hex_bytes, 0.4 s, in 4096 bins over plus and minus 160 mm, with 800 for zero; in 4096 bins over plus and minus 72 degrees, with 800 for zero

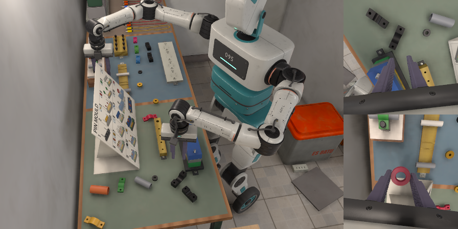R -338 966 1182, -2 100 0, 100 2 7, 47. L 28 1001 719, 0 100 1, -100 0 10, 31. Base. Camera 1110, 0 73 69, 100 0 0

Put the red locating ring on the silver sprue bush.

6DDC6678C7FE8006E7B5BA448CF8E3800800800C29800800800
